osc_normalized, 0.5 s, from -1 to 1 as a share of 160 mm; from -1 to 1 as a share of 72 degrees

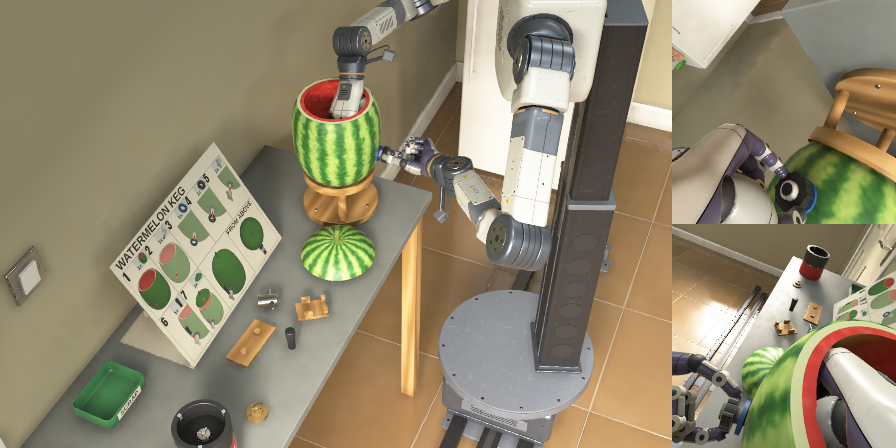R 426 30 233, -31 7 -95, 43 90 -7, 0, tips 6 37 123, 18 51 125, 6 45 63, -10 43 56, -21 42 51. L 367 49 196, 94 -34 0, 30 83 48, 18, tips 16 -25 124, 15 -71 126, 6 -45 63, -10 -43 56, -22 -42 51. Base. Camera 323 1679 1593, 8 -71 -70, -100 -6 -5

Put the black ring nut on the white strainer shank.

[0.000, 0.000, 0.000, 0.000, 0.000, 0.000, 1.00, 0.000, 0.000, 0.000, 0.000, 0.000, 0.000, 0.000, 0.000, 0.000, 0.000, 0.000, 0.000, 0.000, 0.000, 0.000, 0.006, -0.003, -0.005, 0.250, -0.090, 0.004, 0.93, 0.000, 0.000, 0.000, 0.000, 0.000, 0.000, 0.000, 0.000, 0.000, 0.000, 0.000, 0.000, 0.000, 0.000, 0.000, 0.000, 0.000, 0.000]
